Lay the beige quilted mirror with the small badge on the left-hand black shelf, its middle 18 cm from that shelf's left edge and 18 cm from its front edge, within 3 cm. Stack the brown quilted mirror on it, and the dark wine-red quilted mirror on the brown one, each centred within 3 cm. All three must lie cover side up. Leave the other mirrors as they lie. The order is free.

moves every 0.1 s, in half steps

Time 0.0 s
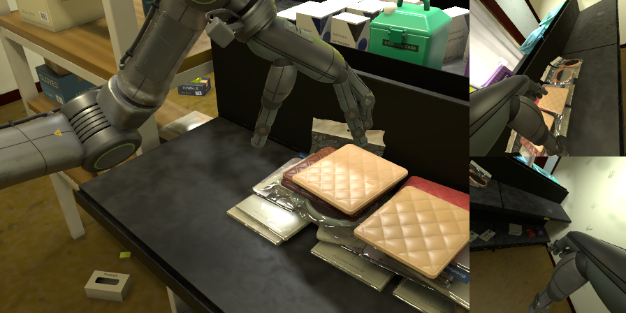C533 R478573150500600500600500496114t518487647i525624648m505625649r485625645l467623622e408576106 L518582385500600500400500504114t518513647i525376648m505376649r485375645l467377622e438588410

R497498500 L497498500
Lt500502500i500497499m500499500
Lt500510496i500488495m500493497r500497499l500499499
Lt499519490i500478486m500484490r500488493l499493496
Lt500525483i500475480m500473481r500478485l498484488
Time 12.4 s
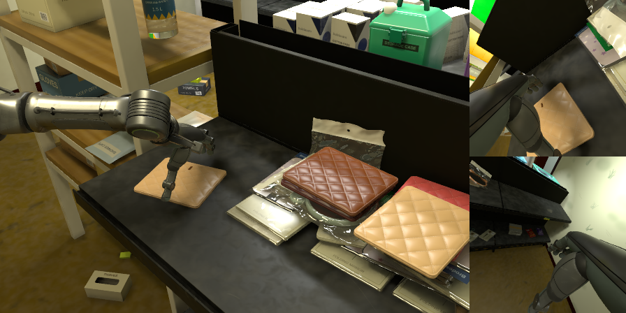C533 R478572150500600500600500496114t518487647i525624648m505625649r485625645l467623622e409577107 L462650463485599508455501411114t519535635i525353632m505355635r485354630l466362612e372592439

L582430453497512497500i500495495
L599430447496516496500t499503497l498495494
L606430443496518496500
L608430443496518496500i500500501
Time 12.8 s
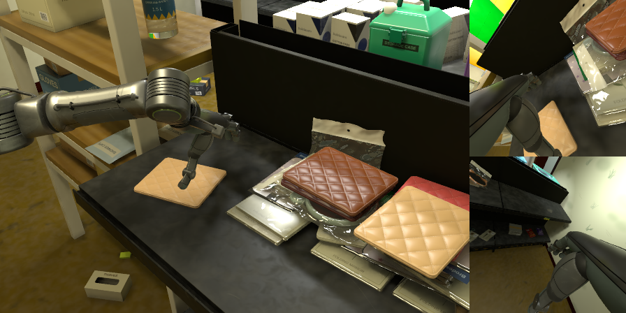C533 R478573150500600500600500496114t518487647i525624648m505625649r485625645l467623622e409577107 L476639456487599507449500414114t518542627i525346626m505346627r485346623l464352601e385597436

L608434443496518496500t500500499
L613440444496518496500
L617450442496518496500i500501500
L621462444494518495500
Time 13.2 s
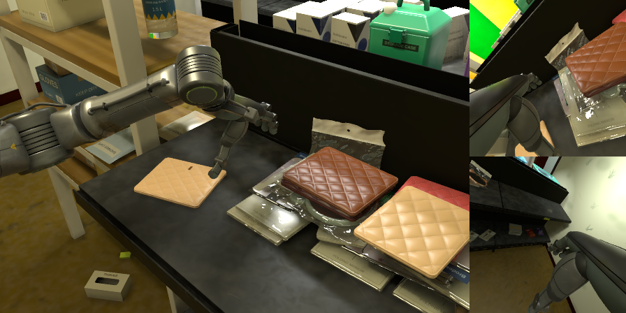C533 R478572150500600500600500496114t518487647i525624648m505625649r485625645l467623622e409576107 L495629447490599506441498420114t517542626i525346627m505346627r485346623l463351599e405602428

L624474444494518495500
L627484446496518496500
L627490446496518496500
L626492448496516496500
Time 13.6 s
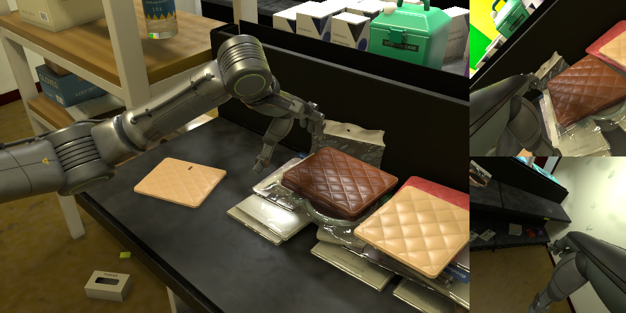C533 R478573150500600500600500496114t518487647i525624648m505625649r485625645l467623622e408576106 L518625437492600502432496427114t517542626i525347626m505346627r485346623l463351599e426605415

L617494451496516496500
L599494459497514494500
L574496468498510496500
L546496480498506496500
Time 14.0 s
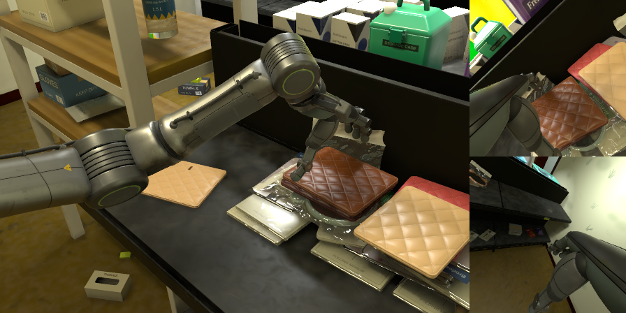C533 R479573150500600500600500496114t518487647i525624648m505625649r485625645l467623622e408576106 L536624429493600500426495433114t517542626i525347626m505346627r485346623l463351599e441601402

L522498491
hold
hold
L497500500501500499500
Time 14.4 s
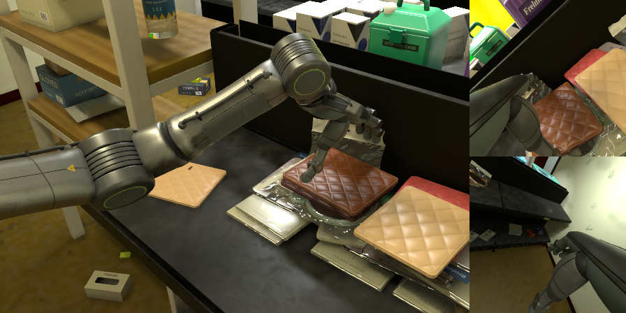C533 R478573150500600500600500496114t518487647i525624648m505625649r485625645l467623622e408576106 L540624428494600500425496434114t517542626i525347626m505346627r485346623l463351599e443600400

hold
L497498500
hold
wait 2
L497496503
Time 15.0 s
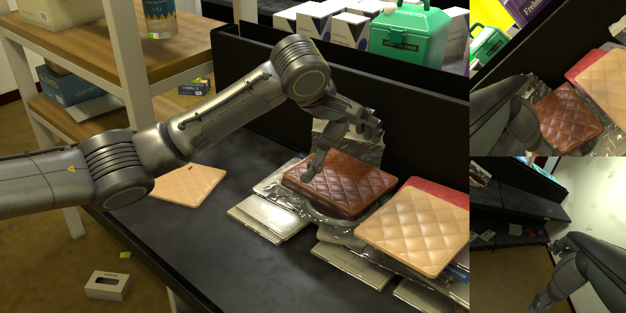C533 R478573150500600500600500496114t518487647i525624648m505625649r485625645l467623622e408576106 L540624428495600500425496434114t517542626i525347626m505346627r485346623l463351599e443601400

hold
hold
hold
L499514499t500498502i500501502m500502502r500503502l501502503
L499528499t501495505i500505505m500505505r500506506l502505506
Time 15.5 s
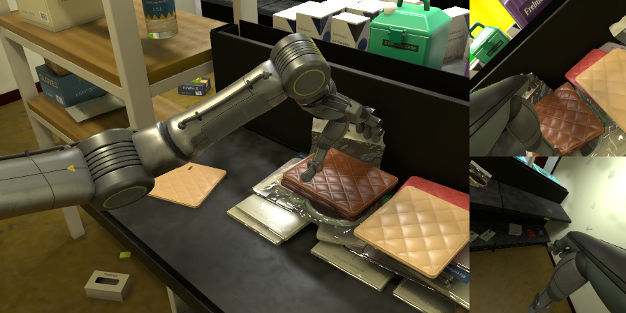C533 R478573150500600500600500496114t518487647i525624648m505625649r485625645l467623622e408576106 L540624429495600500425496434114t517542626i525347627m505347628r485346623l463351599e443601400

L499542499t500492509i500508508m500509508r500509508l503507509
L499544499t500489509i500511509m500510509r500511509l503509509
L499538499t500488508i500511509m500511509r500511509l502509509
L497530500t500490505i500511508m500511508r500511508l501509508
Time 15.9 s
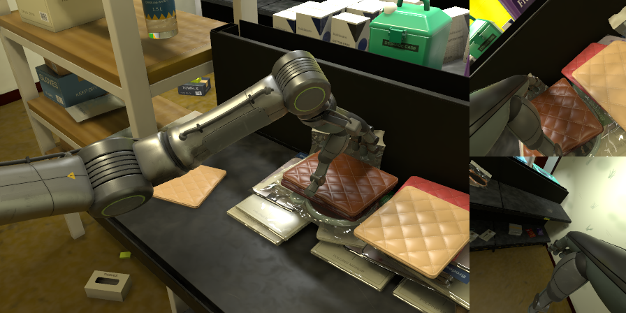C533 R478573150500600500600500496114t518487647i525624648m505625649r485625645l467623622e408576106 L540632428494600500425496434114t518530637i525358637m505358638r485358634l467363612e442604399

L497516500i500511508m500511508r500511508l499508506
L497508500t500497502i500511507m500511507r500511507l500510507
Lt500504500i500502501m500500499r500505503l500504503
Lt500502499i500504500m500499498r500502500l500501501
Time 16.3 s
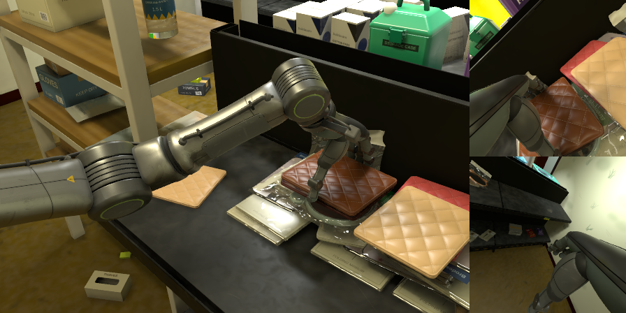C533 R478573150500600500600500496114t518487647i525624648m505625649r485625645l467623622e408576106 L540633428495600501425497434114t518528639i525366644m505368646r485369642l467373620e442605399

Lt500493502i500505500m500499497r500499499
Lt500486505i500507502m500504501r500500499
Lm500504501
Lt500485505i500511505m500508504l500503502
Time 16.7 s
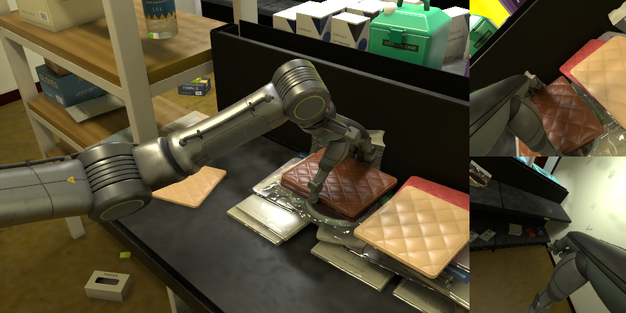C533 R478573150500600500600500496114t518487647i525624648m505625649r485625645l467623622e408576106 L540634428495600500425496434114t518524641i525367643m505368644r485368641l467372619e442606399

L497496500t500483504i500513506m500509504r500501500l500505503
L497490500i500514506l500505503
L497482500
L497472500t498486503i500517506
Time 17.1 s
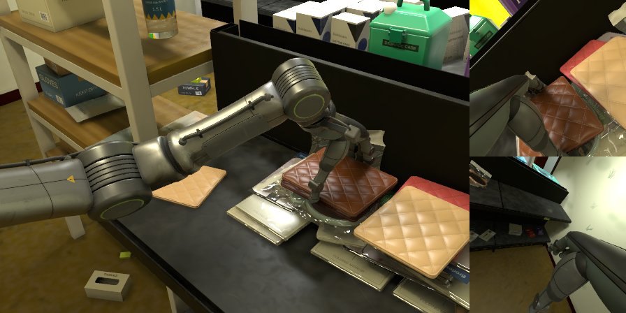C533 R478573150500600500600500496114t518487647i525624648m505625649r485625645l467623622e408576106 L540633428495600500425496434114t519522641i525365643m505368646r485367640l466377622e442605399

L497464500
L497462500
L497468500
L496476499
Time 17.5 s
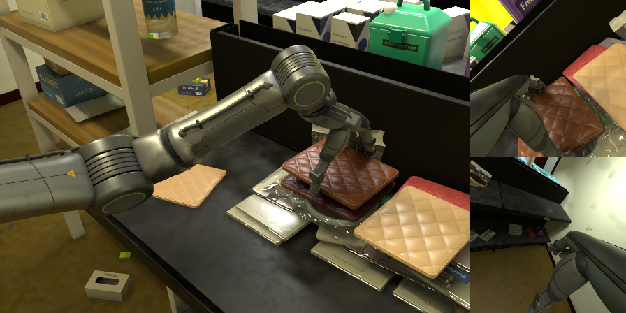C533 R478573150500600500600500496114t518487647i525624648m505625649r485625645l467623622e408576106 L540628428495600500425496434114t519522642i526365643m505367646r485367640l467378623e442602400

hold
Lt496487503i499517506m500510502r501502501
hold
L499496499
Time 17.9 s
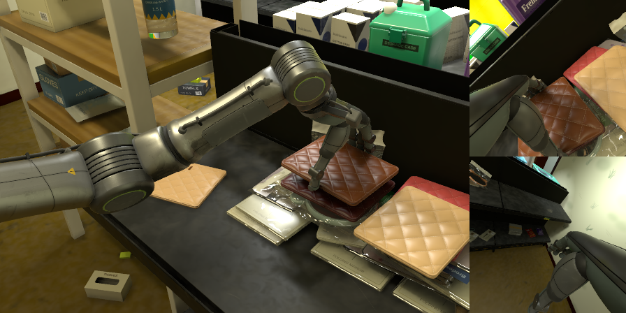C533 R478573150500600500600500496114t518487647i525624648m505625649r485625645l467623622e408576106 L540627428495600500425496434114t518522642i525365643m505367646r486367640l467378623e443602400

hold
hold
L483496503500498500500
L466496510500496500500
L437494518499494499500
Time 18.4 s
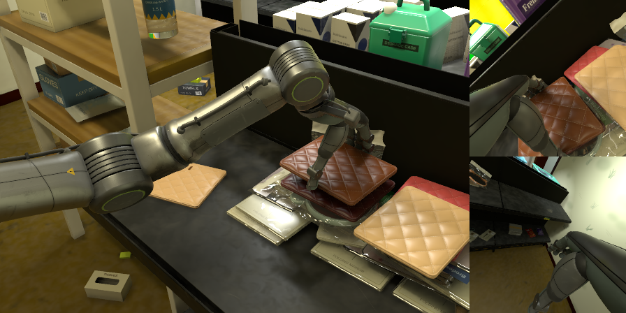C533 R479573150500600500600500496114t518487647i525624648m505625649r485625645l467623622e408576106 L538627429495600500425496434114t518522642i525365643m505367646r486366640l467378623e441602401

L413496525499490499500
L392498536499488499500
L378504542499484499500i499518506r500503501
L371510547497482500500
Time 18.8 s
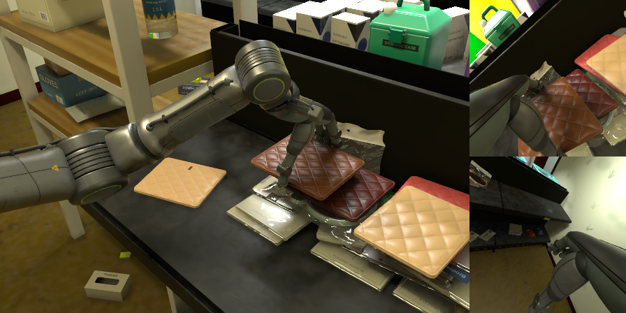C533 R478572150500600500600500496114t518487647i525624648m505625649r485625645l467623622e408576106 L523627434496600500430497429114t518522642i525365643m505367646r486367640l467378623e427606413

L369516550497482500500
L367520551497482500500
L369522552497482500500
L369522552497482500500
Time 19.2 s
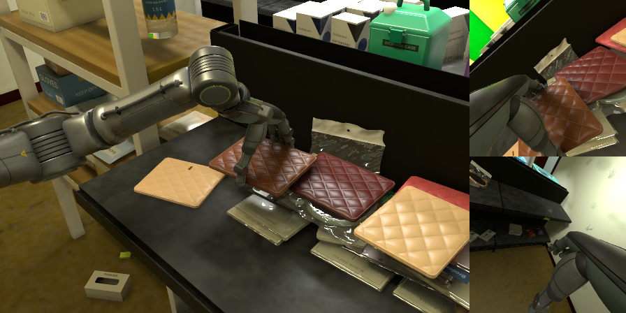C533 R478573150500600500600500496114t518487647i525624648m505625649r485625645l467623622e408576106 L502630442497600499437497422114t518522642i525365643m505367646r485367640l467378623e405604427

L370520551497482500500
L373520551500482500500
L379522551500482500500
L388526549499484499500
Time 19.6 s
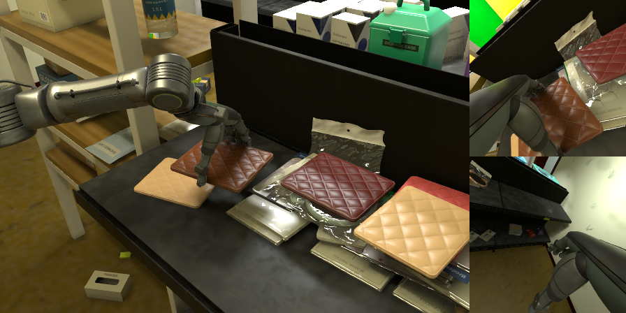C533 R478572150500600500600500496114t518487647i525624648m505625649r485625645l467623622e408576107 L482634451498600498446497416114t518522642i525365643m505367646r485367640l466378623e382590438

R497500497 L396530550497486500500
L406538554497488500500m501509502r500504501
L413550561500490500500
L424558560500492500500
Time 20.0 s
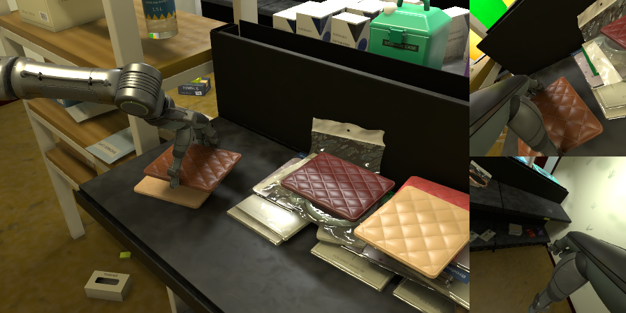C533 R478573150500600500600500496114t518487647i525624648m505625649r485625645l467623622e408577107 L466641460499600497452496412114t518522642i525365643m505367646r485367640l466378623e368573441

L442560550
L463552534
L478542518
L489528506
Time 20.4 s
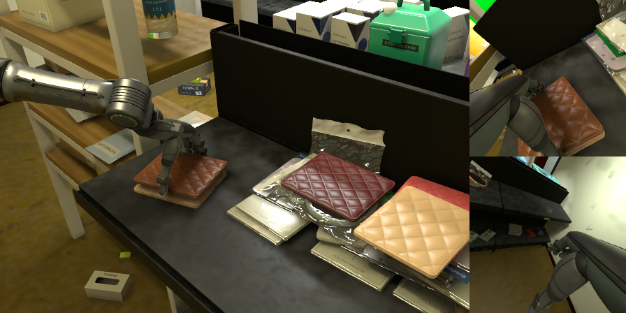C533 R478572150500600500600500496114t518487647i525624648m505625649r485625645l467623622e409577107 L459651467499600496454496411114t518522642i525365643m505367646r485367640l466378623e363574442

L494514500
hold
hold
hold
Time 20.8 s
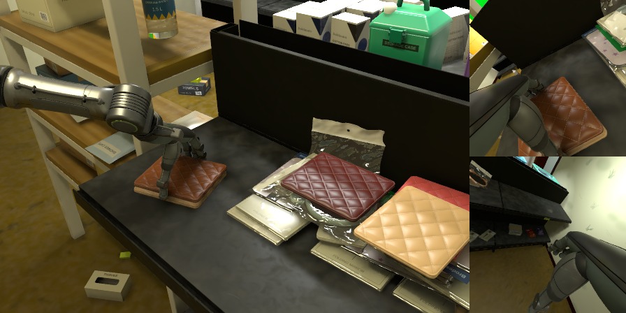C533 R478573150500600500600500496114t518487647i525624648m505625649r485625645l467623622e409577107 L458653467498600497454496411114t518522642i525365643m505367646r485367640l466378623e362576441

hold
hold
L498496496
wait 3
Lt497488503i499515505m500507501r501503501
Lt498496501i500505502m500503500r500501500
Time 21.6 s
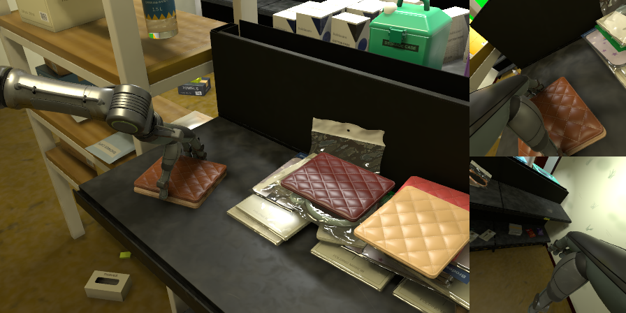C533 R478573150500600500600500496114t518487647i525624648m505625649r485625645l467623622e409577107 L459653467498600497454496411114t518522642i525365643m505367646r486367640l466378623e362577441

L497494497t500500499i500499500m500499500r500499500
Lt500500499i500499500m500499500r500499499l500499499
L497492497t500501500i500500499m500499500r500499499
L499490499t500501500i500501500m500499499r500499499l500498499
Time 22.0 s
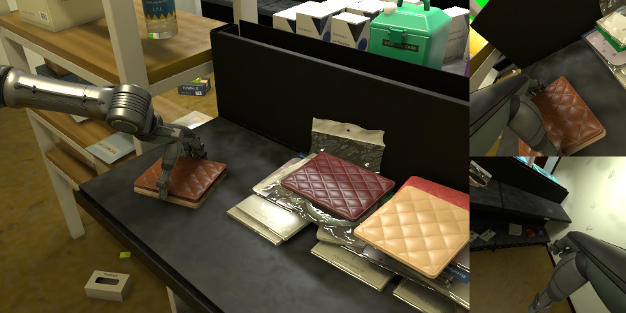C533 R478573150500600500600500496114t518487647i525624648m505625649r485625645l467623622e409577107 L459653467499600497454496411114t518524641i525362642m505365646r485366639l466377622e362576441

L501480496t498502498i500499498m500498497r500497498l500496498
L507468490t502505496i500494495m500494494r500494496l500491494
L526452478500502500500t501509494i500493493m500492493r500491493l500488491
L547442467500504500500t499510493i500492492m500490491r500492493l499486488
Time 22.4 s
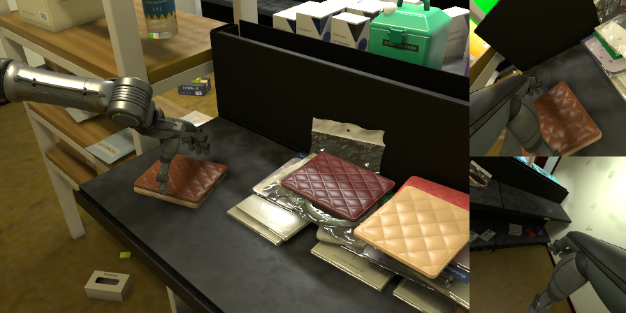C533 R478573150500600500600500496114t518487647i525624648m505625649r485625645l467623622e409577107 L461648465499600497453497412114t519531636i525357636m505358639r485358634l466366614e364573442

L571442457500508500500t499510490i500492492m500490491r500492493
L585446451501510501500t499510490i500491491m500490490r500492492l498491490
L594450446501512501500m500493493r500491492l498491490
L603448443501514501500t501503498m500496496
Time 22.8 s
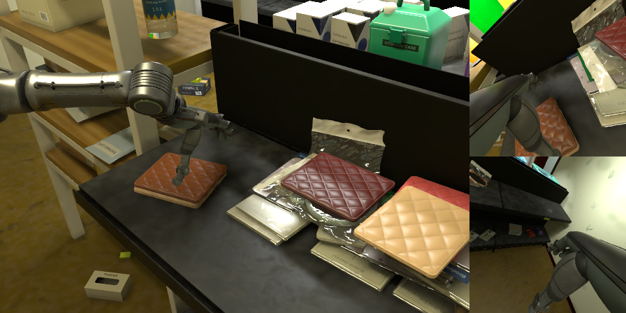C533 R478573150500600500600500496114t518487647i525624648m505625649r485625645l467623622e409577107 L475639457498600497449497414114t517543626i525348627m505347628r485348624l464353601e373584440

L608448440501514501500
L614450437500514500500
L618454435501514501500
L621462435501516501500
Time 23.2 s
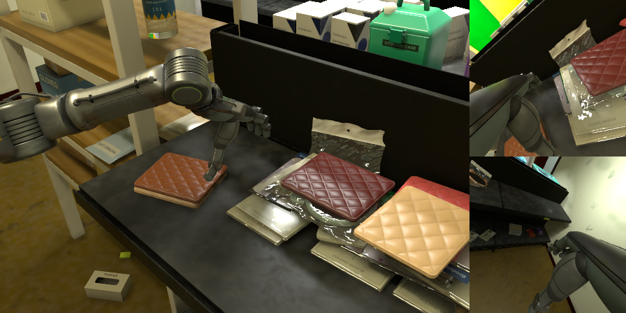C533 R478573150500600500600500496114t518487647i525624648m505625649r485625645l467623622e409577107 L494631448497600498442496419114t518543626i525347626m505347627r485346623l463351599e394598433

L624470438501516501500
L625480439501516501500
L627486441501514501500
L627492441501514501500
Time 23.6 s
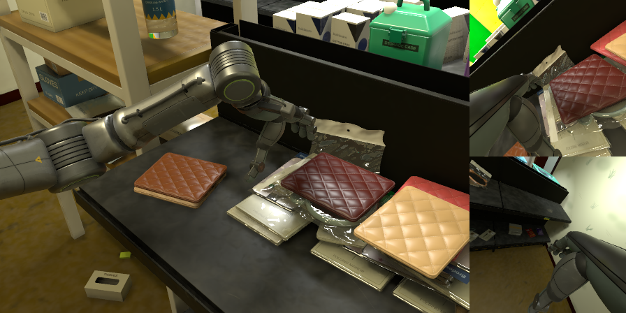C533 R478573150500600500600500496114t518487647i525624648m505625649r485625645l467623622e408576106 L515628438495600498435495424114t518543626i525347626m505347627r485346623l463351599e418606419

L625494442503514500500
L619494447503512500500
L599494456501512499500
L575496466503508497500
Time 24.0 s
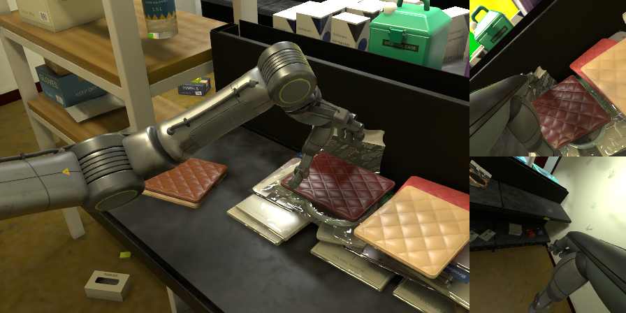C533 R478573150500600500600500496114t518487647i525624648m505625649r485625645l467623622e408576106 L535627429494600498430494429114t518543626i525347626m505347627r485346623l463351599e438604404

L546498480503506497500
L522498491
hold
hold
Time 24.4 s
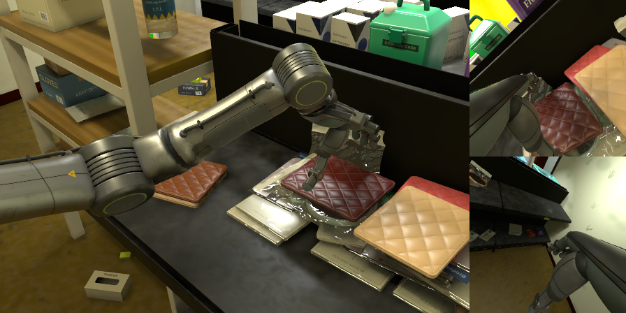C533 R478573150500600500600500496114t518487647i525624648m505625649r485625645l467623622e408576106 L539627428494600500428496430114t518543626i525347626m505347627r485346623l463351599e443603399

L497500500
hold
hold
hold
L496498502
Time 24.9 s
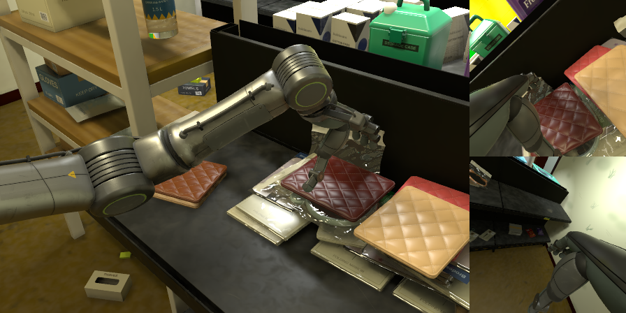C533 R478573150500600500600500496114t518487647i525624648m505625649r485625645l467623622e408576106 L539628427495600500428496430114t518543626i525347626m505347627r485346623l463351599e443603399

hold
hold
L496498502
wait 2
L497498500
L497500500t500498501i500500501m500501502r500501502l501502503
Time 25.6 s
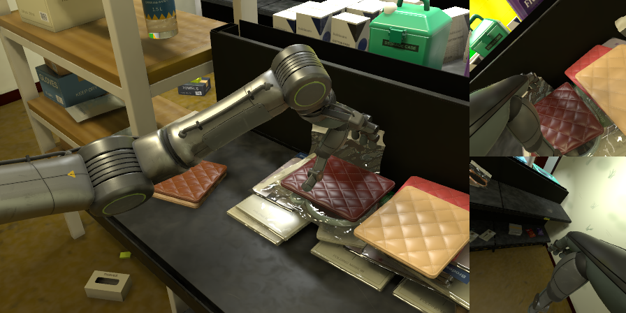C533 R478573150500600500600500496114t518487647i525624648m505625649r485625645l467623622e408576106 L539628428495600500428496430114t518543626i525347626m505347627r485346623l463351599e443603400

L497512500t500495503i500504504m500505505r500505505l502505506
L499526499t500492508i500508508m500508508r500508508l502507508
L497538497t500489509i500510509m500511509r500511509l502509509
L496542499t500488509i500511509m500511509r500511509l502509509
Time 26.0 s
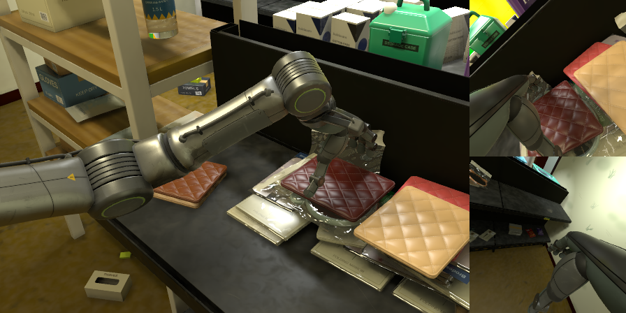C533 R478573150500600500600500496114t518487647i525624648m505625649r485625645l467623622e408576106 L539631428495600500428496430114t518535633i525354633m505354635r485354630l466359608e442605399

L497534500t500490506i500511508m500511508r500511508l501510509
L497526500t500493504i500511508m500511508r500511508l500510508
L497516500500498500500t500496502i500511507m500511507r500511507l500510507
Lt500498502i500512507m500512506r500511506l500509506
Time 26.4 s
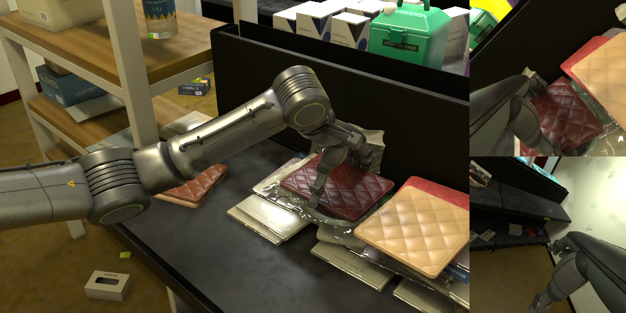C533 R478573150500600500600500496114t518487647i525624648m505625649r485625645l467623622e408576106 L539636428495600500428496430114t518526639i525366643m505367645r485367641l466372619e441607399

Lt500504499i500501500m500500499r500501500l500501501
Lt500497501i500502499m500499497r500501500
Lt500487505i500504500m500498497
Lt500485506m500503500r500502501
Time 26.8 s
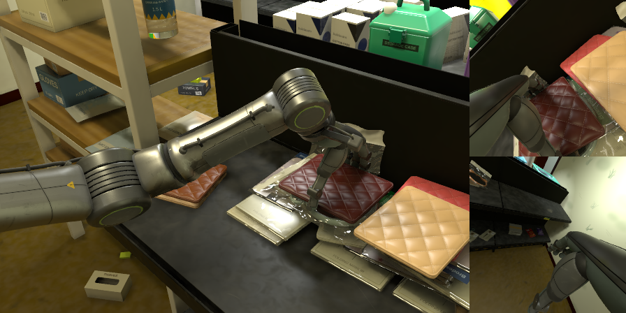C533 R478573150500600500600500496114t518487647i525624648m505625649r485625645l467623622e408576106 L539637428495600500429496430114t518526640i525368643m505368644r485369642l466373620e441608398

L497500500t500485505i499509504m500508503l500502501
Lt499485504i499512506m500511505r500505501l500505503
L499498501t498485503i500513505
L499494501
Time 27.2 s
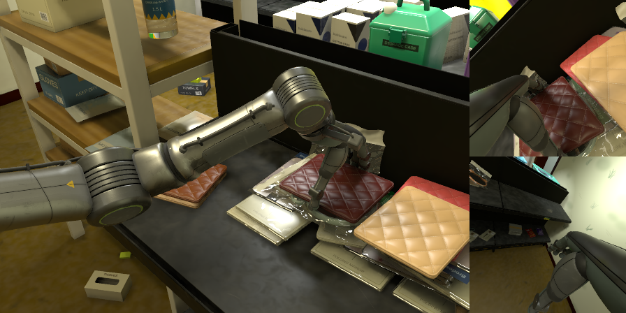C533 R478573150500600500600500496114t518487647i525624648m505625649r485625645l467623622e408576106 L539637428495600500429496430114t520523641i525366644m505369647r485369641l466377622e441607398

L497484500i500514505m500509502r501504501
L497474500
L497464500t496487503
L497462500
